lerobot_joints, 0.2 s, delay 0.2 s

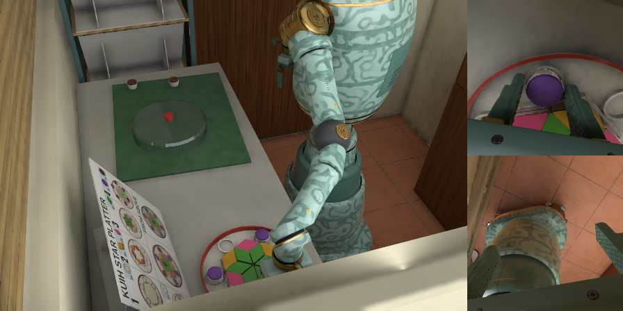R joints 32 44 -70 119 71 -103 101, 293 -175 -7, 0 1 -100, 0 -100 -1, 110. L joints -46 32 84 50 85 -97 79, -183 710 29, 0 0 -100, 59 81 0, 47. Torso joints 378. Base. Camera -429 1288 1034, 41 -61 -67, -83 -56 0
{"right_j1.pos": 31.8, "right_j2.pos": 43.6, "right_j3.pos": -70.3, "right_j4.pos": 118.5, "right_j5.pos": 71.3, "right_j6.pos": -103.1, "right_j7.pos": 100.8, "right_grip.pos": 100, "left_j1.pos": -46.4, "left_j2.pos": 31.6, "left_j3.pos": 83.5, "left_j4.pos": 50.1, "left_j5.pos": 85.2, "left_j6.pos": -96.9, "left_j7.pos": 79.5, "left_grip.pos": 42, "t1.pos": 377.6, "forward.pos": 0.0, "left.pos": 0.0, "turn_left.pos": 0.0}

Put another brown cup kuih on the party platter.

{"right_j1.pos": 31.8, "right_j2.pos": 43.6, "right_j3.pos": -70.3, "right_j4.pos": 118.5, "right_j5.pos": 71.3, "right_j6.pos": -103.1, "right_j7.pos": 100.8, "right_grip.pos": 100, "left_j1.pos": -48.3, "left_j2.pos": 30.5, "left_j3.pos": 84.5, "left_j4.pos": 54.5, "left_j5.pos": 87.6, "left_j6.pos": -100.3, "left_j7.pos": 82.9, "left_grip.pos": 42, "t1.pos": 377.6, "forward.pos": -0.1, "left.pos": 0.1, "turn_left.pos": 0.0}
